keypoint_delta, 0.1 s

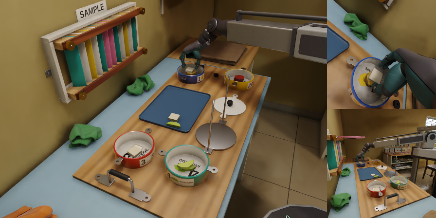R 120 562 1155, 0 100 -1, -91 0 42, 49, tips 15 16 122, 24 79 123, 7 80 123, -9 32 78, -18 33 70. Base. Camera 640, -1 58 81, 100 2 0

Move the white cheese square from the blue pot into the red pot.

R500511500504500497496500502t500500500i500500500r500500500l500500500 B500500500
